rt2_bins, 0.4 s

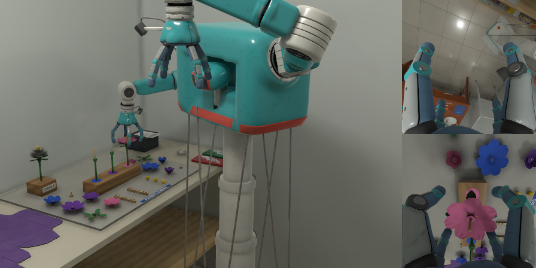R 109 -598 965, 1 -6 -100, 34 94 -5, 96, tips 0 -55 123, 54 0 123, 0 54 124, -54 0 123. L 424 313 1393, 0 0 -100, 0 -100 0, 126, tips 0 73 123, 73 0 123, 0 -73 123, -73 0 123. Base. Camera 1009 1225 1590, -55 -78 -29, -82 57 0

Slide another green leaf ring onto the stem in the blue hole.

0 131 133 146 128 128 128 61 128 128 128 128 128 128 128 128 128 128 128 128 128 128 128 128 128 128 0 128 128 128 128 128 128 128 128 128 128 128 128 128 128 128
